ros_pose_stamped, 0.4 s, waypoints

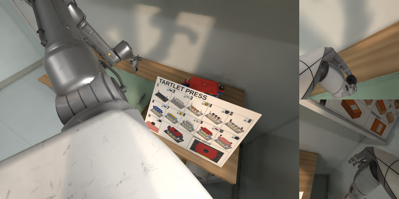R 573 -41 542, 0 0 -100, 100 0 0, 104, tips 9 -10 133, 25 112 135, 7 113 135, -11 113 131. L 384 707 91, 0 1 -100, -70 -71 0, 12, tips 15 -30 134, 17 -69 135, 7 -49 68, -11 -46 61. Base. Head 58 53. Camera 94 65 652, 32 51 -80, 84 -54 0
right_pose: {position: {x: 0.5730, y: -0.0413, z: 0.5420}, orientation: {x: -0.707, y: -0.707, z: 0.001, w: 0.001}}
right_gripper: {position: 0.1037}
right_thumb: {thumb_x: 0.0088, thumb_y: -0.0099, thumb_z: 0.1331}
right_index: {index_x: 0.0249, index_y: 0.1123, index_z: 0.1349}
right_middle: {middle_x: 0.0065, middle_y: 0.1127, middle_z: 0.1353}
right_ring: {ring_x: -0.0114, ring_y: 0.1131, ring_z: 0.1313}
left_pose: {position: {x: 0.3843, y: 0.7070, z: 0.0910}, orientation: {x: -0.925, y: 0.380, z: 0.001, w: 0.003}}
left_gripper: {position: 0.0125}
left_thumb: {thumb_x: 0.0152, thumb_y: -0.0301, thumb_z: 0.1338}
left_index: {index_x: 0.0169, index_y: -0.0691, index_z: 0.1355}
left_middle: {middle_x: 0.0071, middle_y: -0.0485, middle_z: 0.0680}
left_ring: {ring_x: -0.0107, ring_y: -0.0463, ring_z: 0.0605}
base: {forward: 0.0000, left: 0.0000, turn_left: 0.000}
head: {pan: 1.006, tilt: 0.921}

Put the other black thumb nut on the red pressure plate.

right_pose: {position: {x: 0.5732, y: -0.0410, z: 0.5420}, orientation: {x: -0.707, y: -0.707, z: 0.001, w: 0.001}}
right_ring: {ring_x: -0.0114, ring_y: 0.1130, ring_z: 0.1314}
left_pose: {position: {x: 0.4440, y: 0.6243, z: 0.1132}, orientation: {x: -0.857, y: 0.515, z: 0.001, w: 0.000}}
left_gripper: {position: 0.0000}
left_thumb: {thumb_x: 0.0162, thumb_y: -0.0441, thumb_z: 0.1308}
left_index: {index_x: 0.0188, index_y: -0.0554, index_z: 0.1315}
left_middle: {middle_x: 0.0071, middle_y: -0.0485, middle_z: 0.0682}
left_ring: {ring_x: -0.0107, ring_y: -0.0466, ring_z: 0.0606}
base: {forward: 0.0000, left: 0.0001, turn_left: 0.001}
